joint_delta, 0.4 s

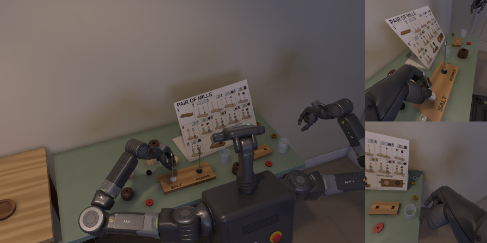R joints 118 107 -66 113 -77 83 -146, 371 -471 175, 12 37 -92, 95 -30 0, 16, tips 15 25 124, 15 69 125, 6 44 74, -10 40 66, -21 39 59. L joints 90 66 -53 120 109 -72 24, 421 161 109, -28 -32 -91, -77 64 1, 0, tips 15 -36 124, 24 -57 126, 6 -46 124, -10 -41 60, -22 -41 54. Torso joints 136. Base. Camera -531 452 1164, 73 -27 -63, -36 -93 -2

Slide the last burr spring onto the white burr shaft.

R499501499501499499500499t500500500i500500500m500500500r500500500l500500499 L430526468523459572461499t500495499i499506498m500499500r500500500l501501500 B500500500
